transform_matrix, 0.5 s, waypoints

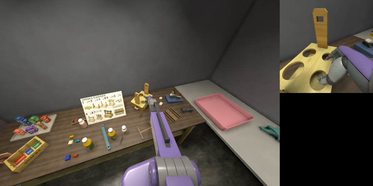R 738 -159 89, 49 38 -79, 62 -79 0, 34, tips 15 11 122, 15 84 122, 6 36 87, -8 31 78, -18 32 70. Base. Camera 35 144 897, 70 -23 -67, -31 -95 0
matrix: 0.619 0.615 0.488 0.738 0.486 -0.788 0.377 -0.159 0.616 0.004 -0.787 0.089; gripper: 0.034; thumb: 0.015 0.011 0.122; index: 0.015 0.084 0.122; middle: 0.006 0.036 0.087; ring: -0.008 0.031 0.078; little: -0.018 0.032 0.070
base: 0.000 0.000 0.000

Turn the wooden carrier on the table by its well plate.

matrix: 0.619 0.616 0.487 0.738 0.487 -0.788 0.377 -0.158 0.616 0.003 -0.788 0.089; gripper: 0.026; thumb: 0.015 0.016 0.122; index: 0.014 0.078 0.123; middle: 0.007 0.037 0.087
